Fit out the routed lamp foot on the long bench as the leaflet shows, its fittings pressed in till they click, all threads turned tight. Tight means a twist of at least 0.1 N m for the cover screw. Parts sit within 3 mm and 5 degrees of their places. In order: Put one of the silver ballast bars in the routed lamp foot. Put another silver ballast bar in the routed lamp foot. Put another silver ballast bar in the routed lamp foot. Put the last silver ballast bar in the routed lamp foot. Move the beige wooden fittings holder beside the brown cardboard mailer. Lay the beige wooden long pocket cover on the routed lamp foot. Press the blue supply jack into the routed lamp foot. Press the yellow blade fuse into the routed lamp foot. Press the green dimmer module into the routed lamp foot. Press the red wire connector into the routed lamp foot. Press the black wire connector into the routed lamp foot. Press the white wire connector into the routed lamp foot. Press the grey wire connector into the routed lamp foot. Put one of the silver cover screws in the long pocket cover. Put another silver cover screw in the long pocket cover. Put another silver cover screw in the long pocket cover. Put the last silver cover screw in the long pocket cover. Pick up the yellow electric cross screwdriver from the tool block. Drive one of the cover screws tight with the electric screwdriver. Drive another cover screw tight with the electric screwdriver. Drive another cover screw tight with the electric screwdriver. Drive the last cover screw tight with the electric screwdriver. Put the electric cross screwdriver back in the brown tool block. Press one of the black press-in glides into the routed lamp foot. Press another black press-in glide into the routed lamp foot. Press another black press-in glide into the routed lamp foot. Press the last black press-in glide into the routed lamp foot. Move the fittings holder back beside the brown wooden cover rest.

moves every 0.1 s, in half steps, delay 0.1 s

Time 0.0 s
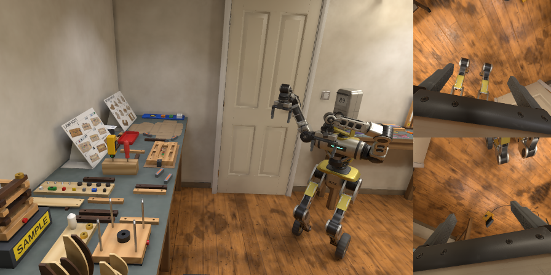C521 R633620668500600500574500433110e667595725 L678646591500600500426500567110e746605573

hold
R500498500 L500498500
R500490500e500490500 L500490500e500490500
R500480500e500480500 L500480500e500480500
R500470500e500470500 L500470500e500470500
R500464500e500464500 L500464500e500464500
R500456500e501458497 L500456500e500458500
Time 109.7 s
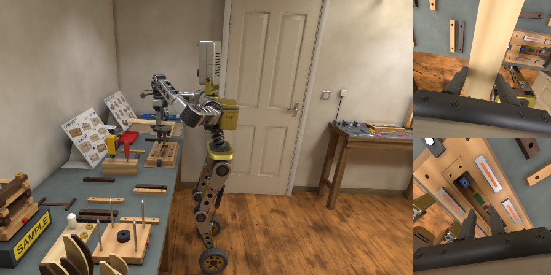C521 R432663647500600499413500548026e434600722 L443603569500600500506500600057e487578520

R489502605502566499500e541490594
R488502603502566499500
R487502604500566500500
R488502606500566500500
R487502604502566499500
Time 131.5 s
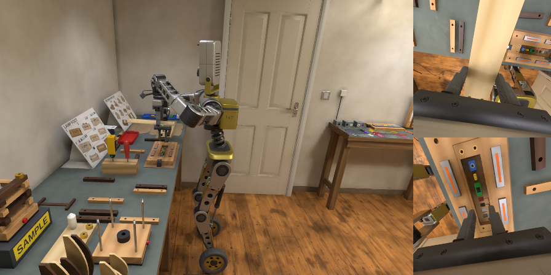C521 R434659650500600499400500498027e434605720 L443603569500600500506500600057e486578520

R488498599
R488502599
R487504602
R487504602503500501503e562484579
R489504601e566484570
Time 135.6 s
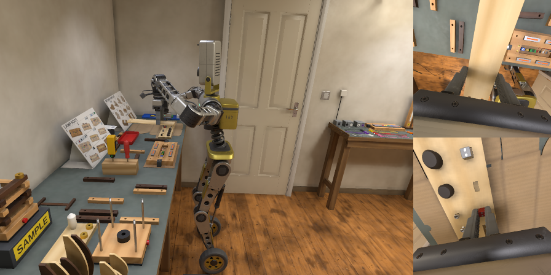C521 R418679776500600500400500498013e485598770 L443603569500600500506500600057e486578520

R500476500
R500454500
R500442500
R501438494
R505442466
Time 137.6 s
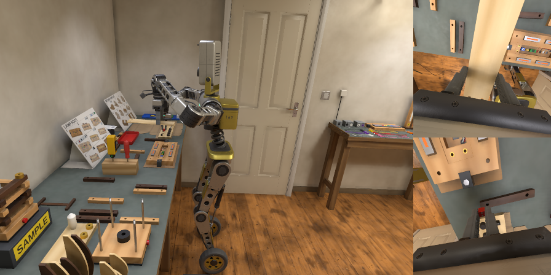C521 R428659696500600500400500498013e462599760 L443603569500600499506501600057e486578520

R515500397
R513500398
R512500397
R512500397
R515504397
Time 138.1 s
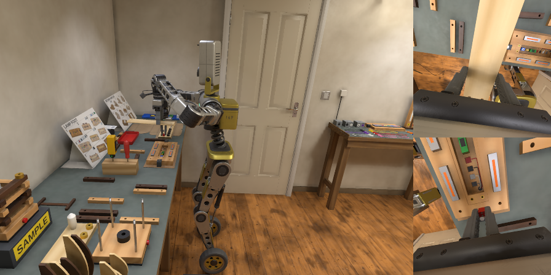C521 R432659668500600500400500498013e443602739 L443603570500600499506501600057e486578520

R514512400
R512526416
R509538434
R506554464e491522463
R500564488
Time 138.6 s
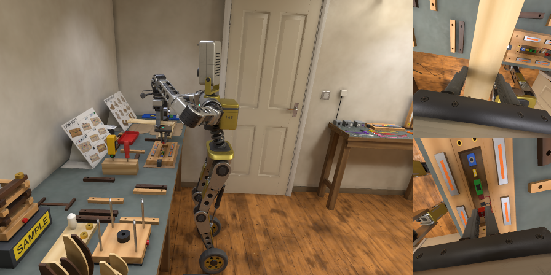C521 R435668648500600500400500498013e435608720 L443603569500600499506501600057e486578520

R498554501
R501538502
R500520500500502500500
hold
hold
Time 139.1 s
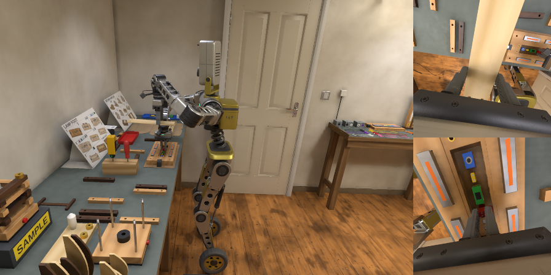C521 R435677648500600500400500499013e436612720 L443603569500600500506500600057e486578520

hold
R500508500
R500516500
R501518502
R500516500
R500516500
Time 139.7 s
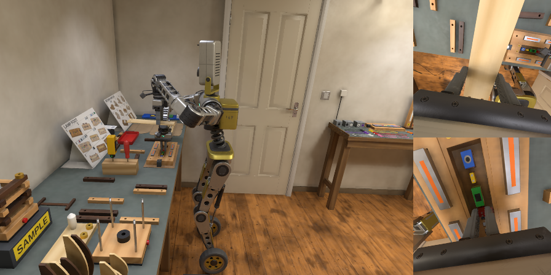C521 R435680648500600500400500499013e436614720 L443603569500600500506500600057e486578520

R500516500
R501520502
R501526502
hold
hold
R501514502
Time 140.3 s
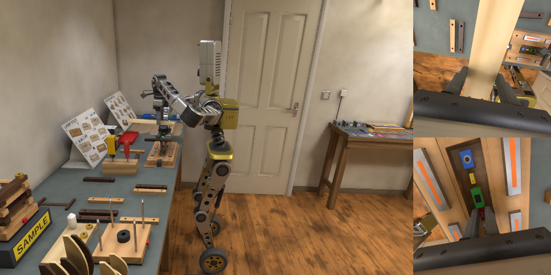C521 R435680648500600500400500499013e436614719 L443603570500600499506501600057e486578520

R501502502500500500510
R501500502500500500508
R500498500
hold
R500494500
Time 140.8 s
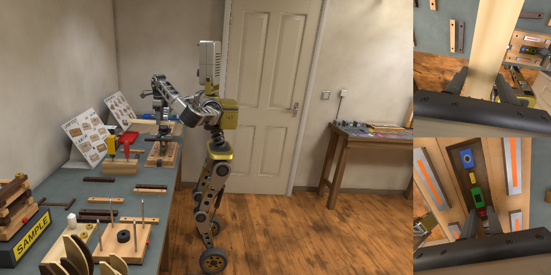C521 R435680648500600500400500499021e436614720 L443603569500600500506500600057e486578520

R500476500
R498452501
R499428498
R499418506500500500503
R493428535
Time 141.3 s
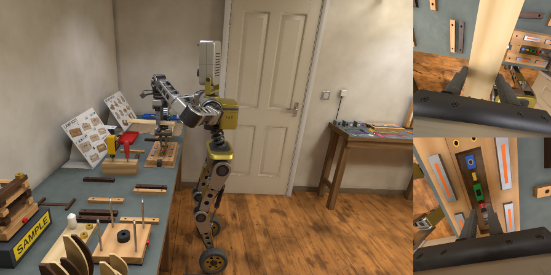C521 R435666649499600500400499499021e435607721 L443603569500600500506500600057e486578520

R486450565502500499506
R484474585
R482490593
R481498596
R480502597
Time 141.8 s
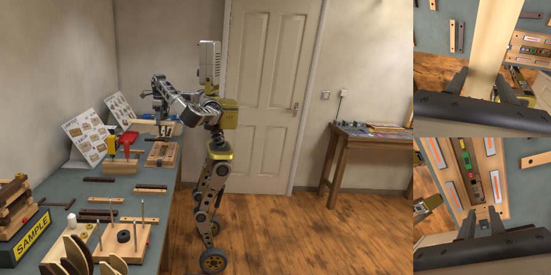C521 R430659671500600500400500499027e444602741 L443603569500600500506500600057e486578520

R480506597
R480506597500498500503
R482506598
R482506598500500500500
R480506597
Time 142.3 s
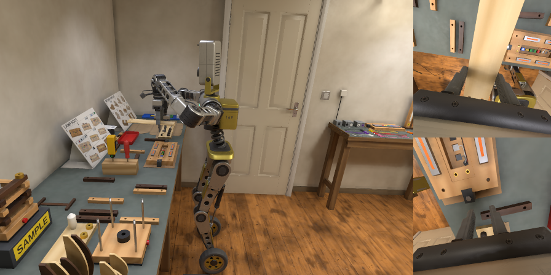C521 R425660697500600500400500498030e462600759 L443603570500600500506500600057e486578520

R480508597
R480512594
R481516591
R484528580
R488540561
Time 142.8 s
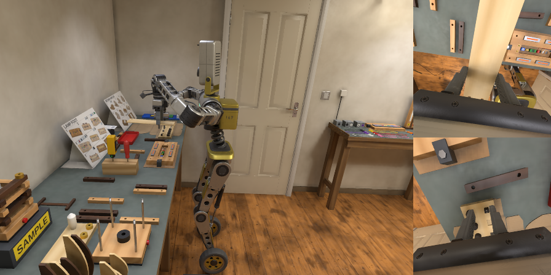C521 R420663720500600499400500498030e473599766 L443603570500600500506500600057e486578520

R495538534e507498503
R497530511
R498516501
R502506499
hold
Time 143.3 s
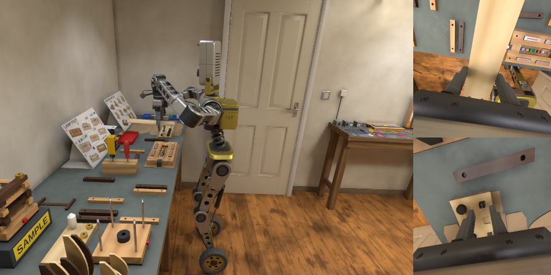C521 R419671726500600500400500498030e476599767 L443603569500600500506500600057e486578520

hold
R499514498
R499528498
R499536498
R500536500
R500524500
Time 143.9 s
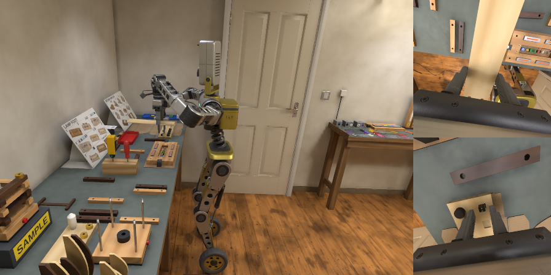C521 R419676726500600500400500498030e475600766 L443603570500600500506500600057e486578520

R500512500
hold
hold
R502500499500500500477
hold
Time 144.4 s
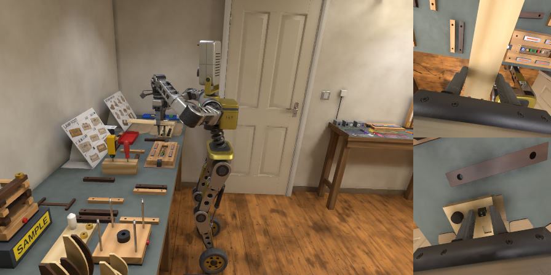C521 R419679725500600500400500498030e474601766 L443603570500600500506500600057e486578520

R500500500
hold
R500496500
R500478500
R500456500
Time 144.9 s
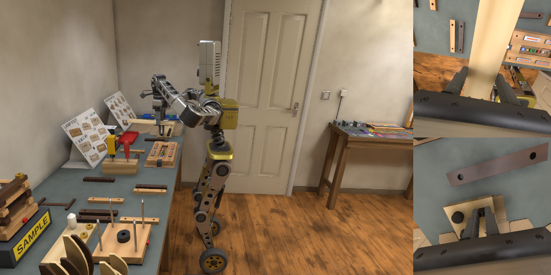C521 R419679725500600500400500498013e474601766 L443603570500600500506500600057e486578520

R500440500
R501436494
R507442465
R515450432
R519468409
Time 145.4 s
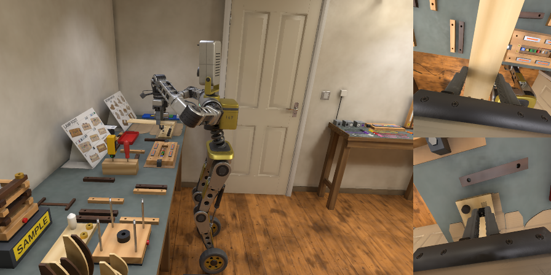C521 R421662718500600500400500498013e474598766 L443603570500600499506501600057e486578520

R523484399
R522494395e439506465
R522498395e434506458
R522498395e430508447
R523498397e430508440
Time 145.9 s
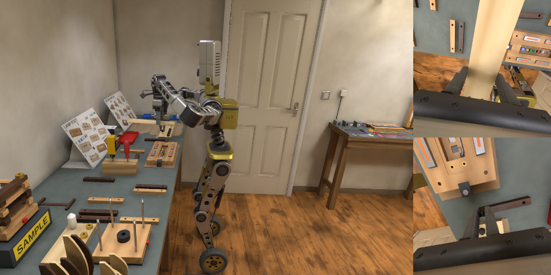C521 R427660690500600500400500498013e457600756 L443603570500600499506501600057e486578520

R522498398
R522502398
R521504396
R522510398
R519524413
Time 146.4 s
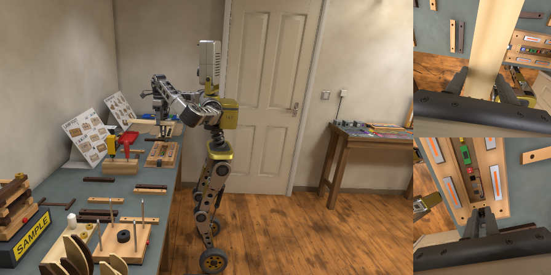C521 R433660662500600500400500498013e440604734 L443603569500600499506501600057e486578520

R516540434
R508556463
R502564487
R500554500
R501536502
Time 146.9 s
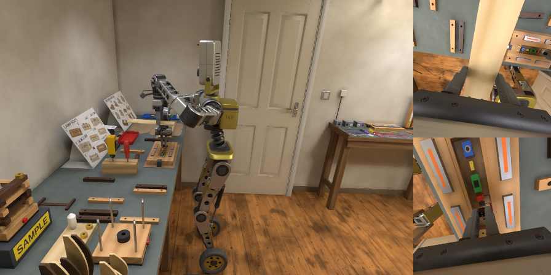C521 R435674653500600500400500498013e437612725 L443603570500600500506500600057e486578520

R500518500
hold
R498500501
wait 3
R500508500
R500516500
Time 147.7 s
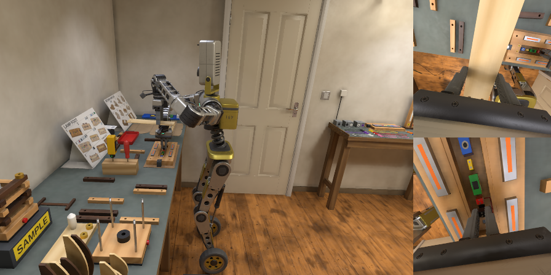C521 R435677653500600500400500498013e438613725 L443603569500600500506500600057e486578520

R500520500
R502518499
R502516499
R500516500
R501522502
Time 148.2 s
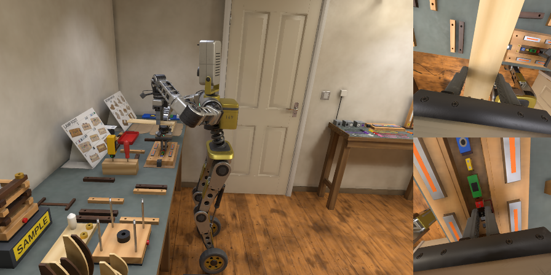C521 R435680653500600500400500498013e438615725 L443603570500600500506500600057e486578520

R501528502e501506497
R501528502
hold
hold
R501514502
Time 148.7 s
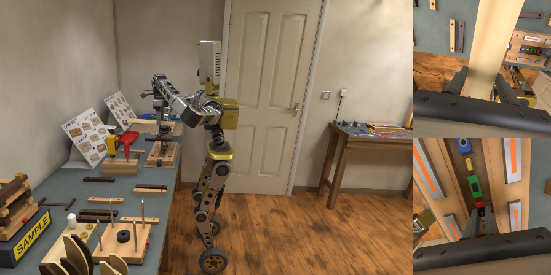C521 R435680653499600500400499498013e438614724 L443603570500600499506501600057e486578520

R501502502502502499510
R501500502502502499508
R500500500500500500500
hold
R500496500
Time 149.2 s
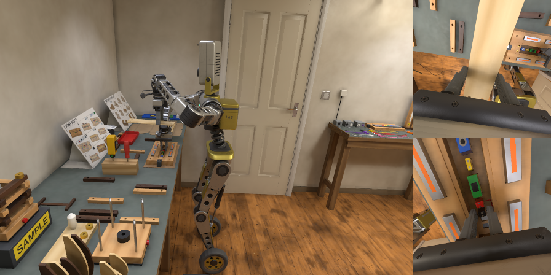C521 R435680653500600500400500498021e438614724 L443603569500600500506500600057e486578520

R500476500
R500452500
R500428500
R500416507500500500503
R496426535
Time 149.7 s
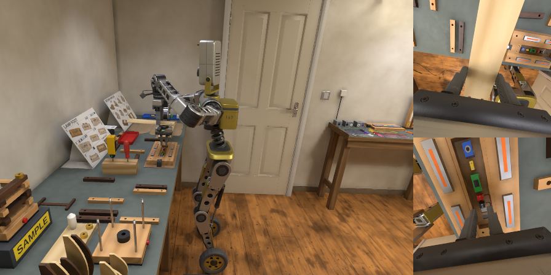C521 R435666654500600500400500498024e437607726 L443603569500600500506500600057e486578520

R491448569
R488472592
R489488601500500500505
R490498602
R488502603
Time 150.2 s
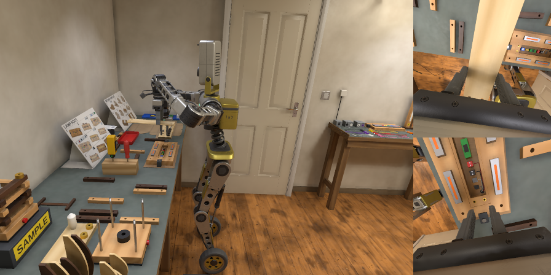C521 R432658677499600500400499498029e449601748 L443603570500600500506500600057e486578520

R488504603
R488502603
R488502603
R487504602
R488504603
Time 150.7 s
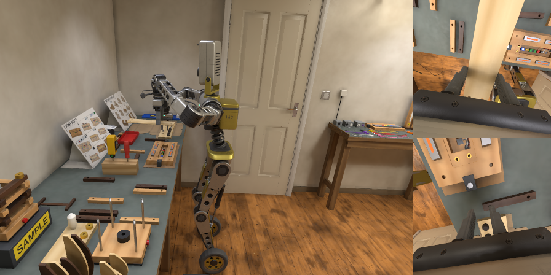C521 R429659705499600500400499498029e470598764 L443603569500600500506500600057e486578520

R488502603
R488502603
R488504603
R487504602
R487502602
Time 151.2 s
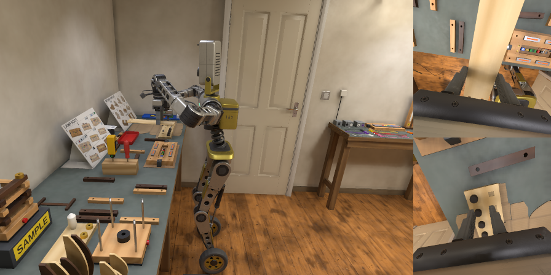C521 R426660730500600500400500498029e484596770 L443603569500600500506500600057e486578520

R488502603
R488504603
R488504603
R487502602
R488502603
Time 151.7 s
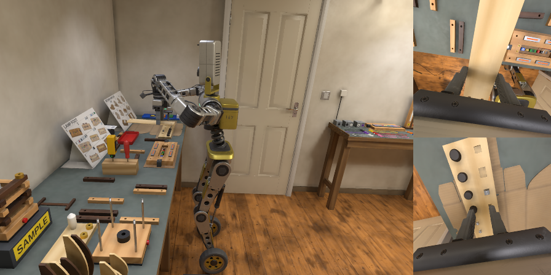C521 R422661761500600499400500498029e493594772 L443603570500600500506500600057e486578520

R488502603
R487504602502498499500
R487506602
R487508602
R488514599e457508491
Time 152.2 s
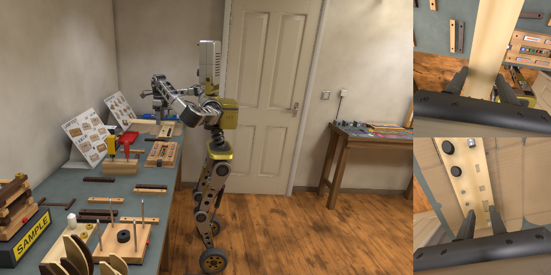C521 R419662786500600500400500498029e489595771 L443603569500600500506500600057e486578520

R488528584e452508487
R491538566
R494538536
R498530513
R499516503
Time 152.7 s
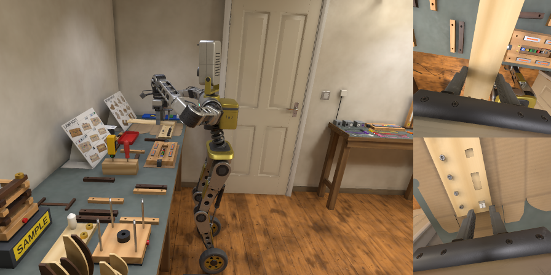C521 R417670803500600500400500498029e478598768 L443603570500600500506500600057e486578520

hold
hold
hold
R500516500
R500530500500502500500
R500538500
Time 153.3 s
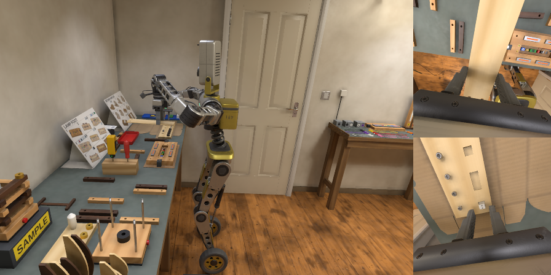C521 R417673803500600500400500498029e477600767 L443603569500600500506500600057e486578520

R500534500
R500524500
R500512500
R500504500
hold
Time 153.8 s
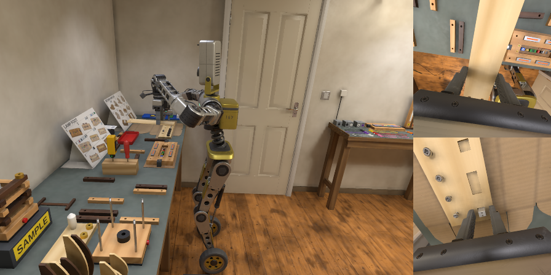C521 R417679803500600500400500498029e475602766 L443603570500600500506500600057e486578520

R500500500500500500478
hold
hold
hold
R500496500
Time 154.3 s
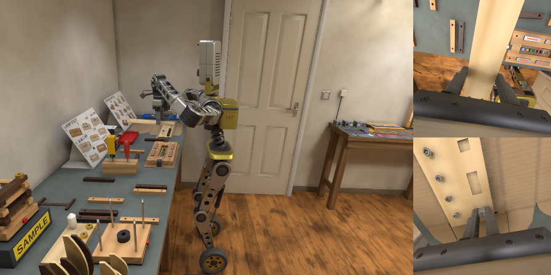C521 R417679803500600500400500498013e475602766 L443603569500600500506500600057e486578520

R500476500
R500454500
R500442500
R501438494
R505442466
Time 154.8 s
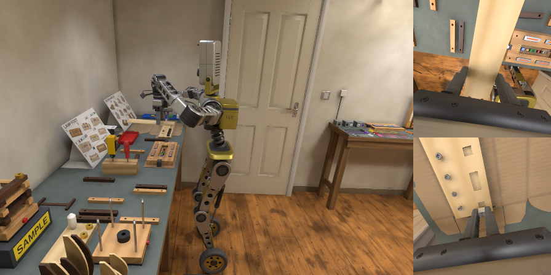C521 R417670803500600500400500498013e477599768 L443603569500600500506500600057e486578520

R507450435
R511468414
R511484404
R511494399
R513498398
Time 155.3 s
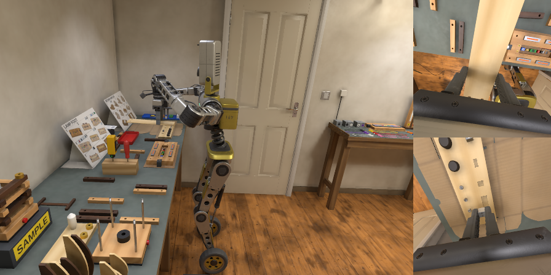C521 R420660781500600501400500498013e491594772 L443603570500600499506501600057e486578520

R513500398
R513502398
R511502399
R511500399
R511500399
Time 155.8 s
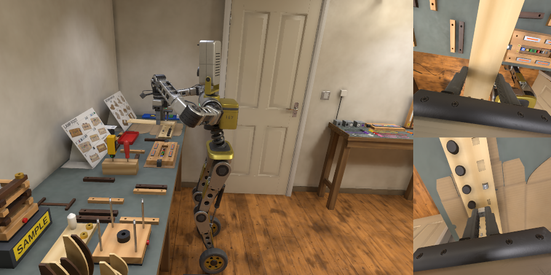C521 R423660753500600501400500498013e492594772 L443603570500600499506501600057e486578520

R511500399
R511500399
R511498399
R512498401e456504489
R512500401e449502486
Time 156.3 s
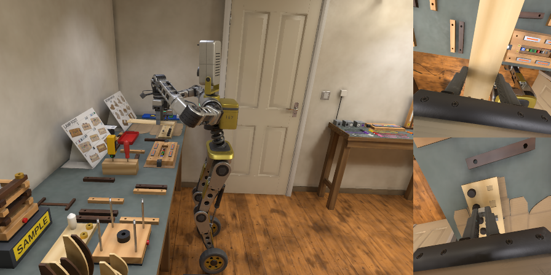C521 R426660726500600501400500498013e483596770 L443603570500600499506501600057e486578520

R511500399
R511500399
R512498401
R512500401
R513500398
